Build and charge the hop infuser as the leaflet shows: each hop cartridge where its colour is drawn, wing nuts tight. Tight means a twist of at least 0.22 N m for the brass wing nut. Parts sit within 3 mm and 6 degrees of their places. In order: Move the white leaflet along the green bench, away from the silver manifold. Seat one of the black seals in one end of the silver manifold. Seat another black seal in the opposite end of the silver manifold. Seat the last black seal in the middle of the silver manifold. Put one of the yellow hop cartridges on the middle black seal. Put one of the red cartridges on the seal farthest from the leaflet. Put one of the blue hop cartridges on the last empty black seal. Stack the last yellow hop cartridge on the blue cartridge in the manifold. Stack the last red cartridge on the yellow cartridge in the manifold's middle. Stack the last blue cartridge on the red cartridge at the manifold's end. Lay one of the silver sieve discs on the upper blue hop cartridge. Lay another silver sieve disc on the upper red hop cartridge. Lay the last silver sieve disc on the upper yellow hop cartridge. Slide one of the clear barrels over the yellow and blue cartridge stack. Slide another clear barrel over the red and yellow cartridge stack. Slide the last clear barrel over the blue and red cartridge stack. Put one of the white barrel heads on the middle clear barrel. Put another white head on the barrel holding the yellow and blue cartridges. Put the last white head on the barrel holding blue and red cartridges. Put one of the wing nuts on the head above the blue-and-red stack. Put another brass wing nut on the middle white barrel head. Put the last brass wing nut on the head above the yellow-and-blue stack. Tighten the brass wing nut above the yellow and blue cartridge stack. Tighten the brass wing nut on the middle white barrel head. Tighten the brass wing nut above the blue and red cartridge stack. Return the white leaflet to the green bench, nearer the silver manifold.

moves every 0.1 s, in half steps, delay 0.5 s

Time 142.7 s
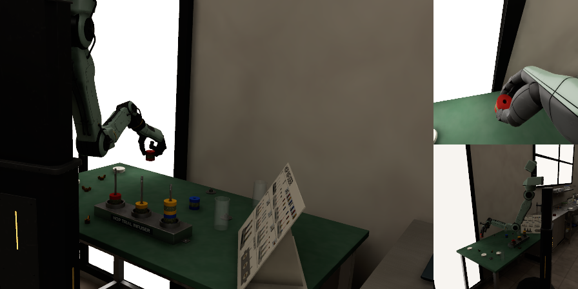C513 R433624756488593536594499533033t520528649i531580650m508581650r487552568e399589638

B497500500
B488500500
B475500500
B464500500
B456500500
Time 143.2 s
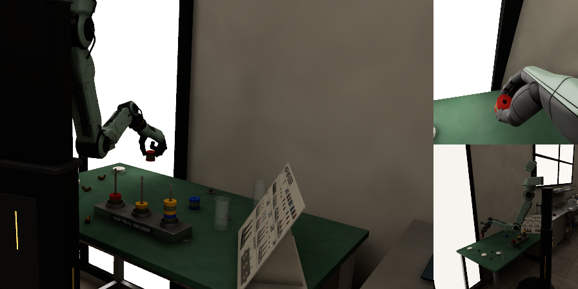C513 R433624755487593535594500534034t519528649i531580650m508582650r487552568e399589638

B450500499
B446500499
B446500500
B449500500
